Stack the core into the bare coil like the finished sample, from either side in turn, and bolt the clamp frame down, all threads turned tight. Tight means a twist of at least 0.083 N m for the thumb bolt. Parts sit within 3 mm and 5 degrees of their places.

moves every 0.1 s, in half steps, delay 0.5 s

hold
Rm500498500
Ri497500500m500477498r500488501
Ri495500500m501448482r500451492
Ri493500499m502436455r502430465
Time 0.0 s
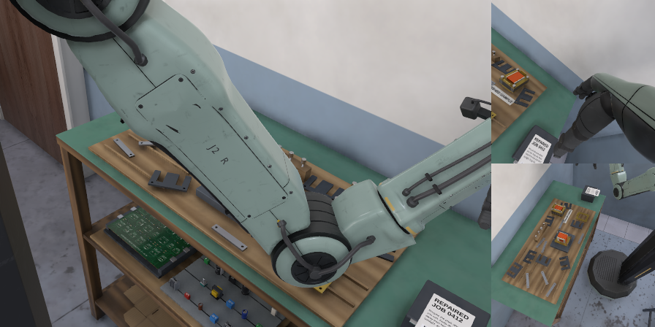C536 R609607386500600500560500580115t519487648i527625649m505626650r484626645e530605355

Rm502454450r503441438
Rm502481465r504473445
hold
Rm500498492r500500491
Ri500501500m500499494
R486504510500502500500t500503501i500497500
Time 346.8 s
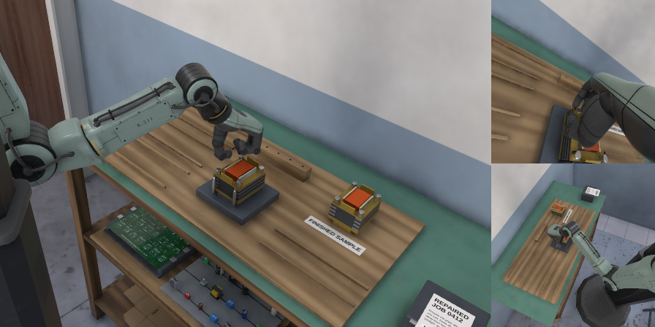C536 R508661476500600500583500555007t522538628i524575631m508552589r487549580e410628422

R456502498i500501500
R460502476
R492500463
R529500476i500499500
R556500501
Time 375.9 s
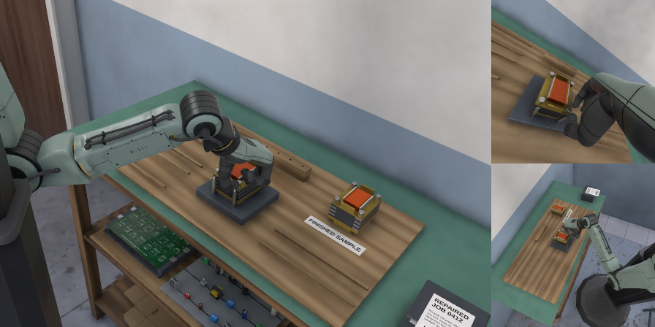C536 R513661448500600500583500555006t522538629i524575630m508552589r487549580e409628417

Rt500501500i500498500
Rt500505500i500495500
hold
Ri501495500
Rt500498500i501495500
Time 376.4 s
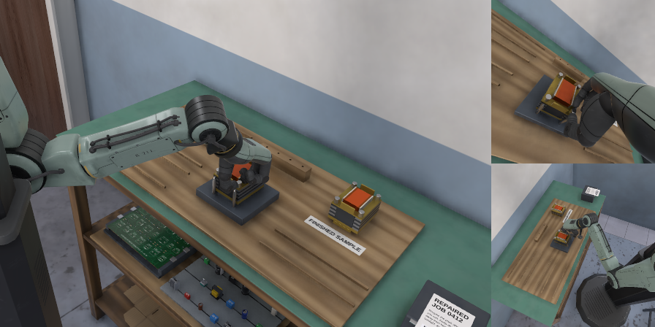C536 R512662450500600500574500568006t522538629i524575630m508552589r487549580e411628416

Rt500504497i501495497m500500499r500500499
Rt501510494i502490494m500500496r500500496
Rt502516492i503487491
R498500499500502500500t502514493m500500496r500500496
R498500501500514500500t502515493i502486492m500500496r500500497
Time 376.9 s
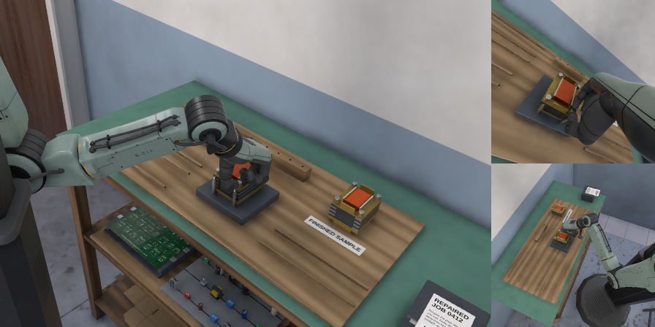C536 R512662450500600500574500567000t522542629i524570631m508552589r487549580e411628416

R496500501500528500500i500485492m500500496r500500497
R496500501500532500500m500500496r500500497
R496500501500534500500i500485491m500500496r500501497
R498500499500534500500
R499500498500534500500m500500497r500501497
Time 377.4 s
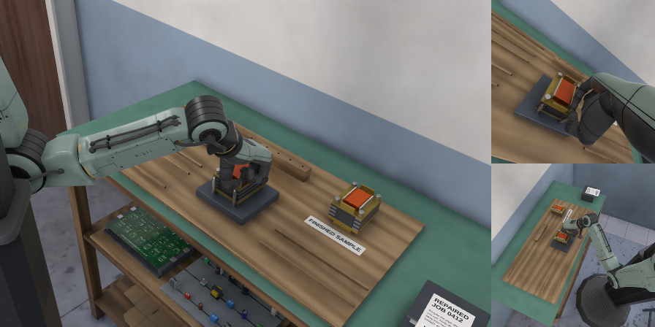C536 R512663450500600500576500565000t523543628i528569630m508552585r487549575e411628416

R499500498500534500500
R498500499499532498500m500501498r500501497
R499500498499518498500
R500500500t505513494i503486492m500501499r500502499
Rt505514493i503485491
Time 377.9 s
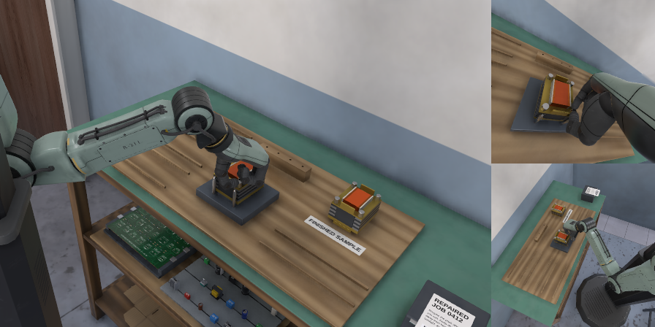C536 R512662450500600500592500539000t520544628i524569631m508553579r487550571e405629417

Rt504513494i501486492
Rt503515492i500485490
Ri502485491
hold
hold
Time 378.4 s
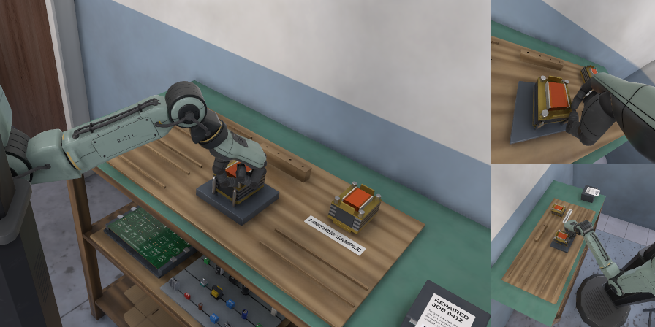C536 R512662449501600500598499521000t522544628i527569631m508554576r487552567e403629417

hold
Rt510514492i493487491
hold
hold
hold
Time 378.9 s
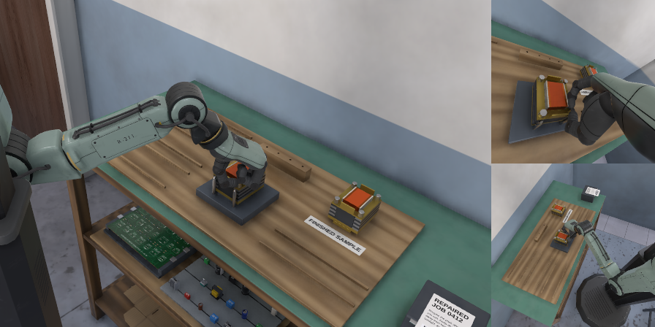C536 R512662449501600500598499521000t523543628i535565630m508554576r487552568e403629417

Rt509516492i502484489
R497502503498502501500i503484489
hold
hold
hold
